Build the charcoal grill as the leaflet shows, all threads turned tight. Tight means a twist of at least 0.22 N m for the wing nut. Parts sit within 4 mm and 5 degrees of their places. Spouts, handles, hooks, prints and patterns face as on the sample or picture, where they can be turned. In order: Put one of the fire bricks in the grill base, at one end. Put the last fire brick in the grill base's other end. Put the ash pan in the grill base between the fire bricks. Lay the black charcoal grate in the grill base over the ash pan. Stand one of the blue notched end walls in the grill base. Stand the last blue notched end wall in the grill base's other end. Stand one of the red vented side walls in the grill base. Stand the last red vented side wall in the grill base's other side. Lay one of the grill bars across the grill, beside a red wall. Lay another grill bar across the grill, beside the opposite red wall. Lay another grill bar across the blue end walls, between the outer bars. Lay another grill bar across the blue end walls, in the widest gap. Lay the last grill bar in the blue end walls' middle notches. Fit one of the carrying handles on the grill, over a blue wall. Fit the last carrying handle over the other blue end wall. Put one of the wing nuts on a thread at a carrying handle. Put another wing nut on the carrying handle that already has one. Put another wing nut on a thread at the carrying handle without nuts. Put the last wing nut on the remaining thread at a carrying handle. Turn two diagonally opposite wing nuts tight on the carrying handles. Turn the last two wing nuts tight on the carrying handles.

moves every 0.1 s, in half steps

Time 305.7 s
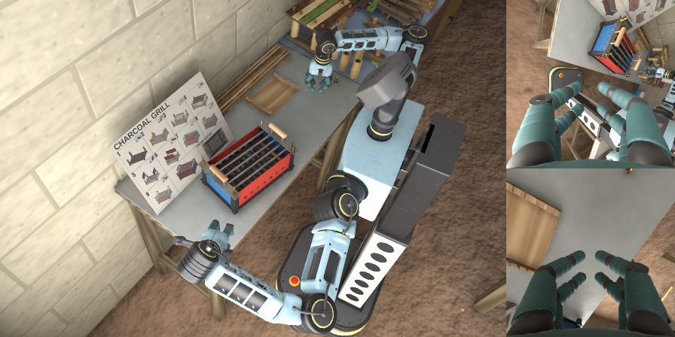C556 R571811555501600504598500481013t518485631i519514631m481514631r481485631e645755554 L486766370518577562522436574020t519518631i519482631m481482631r481518631e541763322

R587542622498516499500e566518461
R590544619498516499500e555514464
R592544617498516499500e545512468
R592546617498516501500e535512473
R592546613498514501500
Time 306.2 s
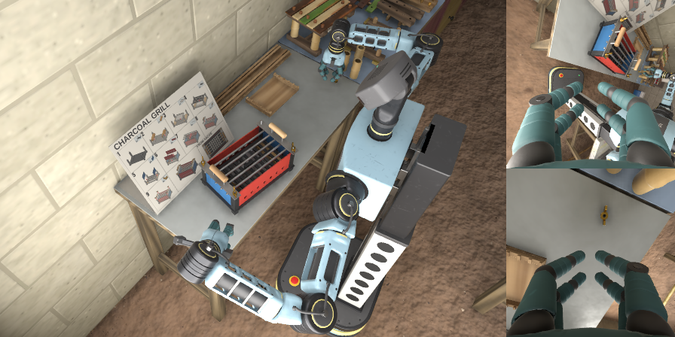C556 R587819578500600501596500471013t518485631i519514631m481514631r481485631e656758547 L487766370518577562522436574020t519518631i519482631m481482631r481518631e541763322

R581550599498512499500
R568554581500510500500
R547550554
R527542529
R513528512502502499500
